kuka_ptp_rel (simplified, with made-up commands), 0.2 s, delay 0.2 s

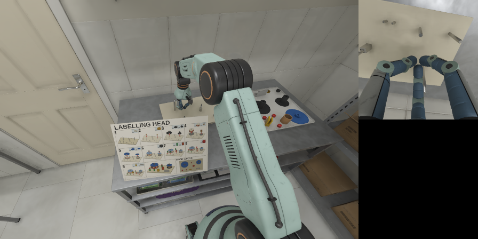R joints -4 48 66 -1 60 -68, 633 48 972, 1 0 -100, 30 95 0, 6, tips 0 -11 147, 10 5 146, -9 5 147. Torso joints 316. Base. Head -12 50. Camera 44 194 1564, 63 -14 -76, -21 -98 0

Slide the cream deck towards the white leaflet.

PTP_REL {A1 2.83, A2 2.17, A3 -3.96, A4 0.34, A5 0.17, A6 -11.02}
GRIP(6.2)
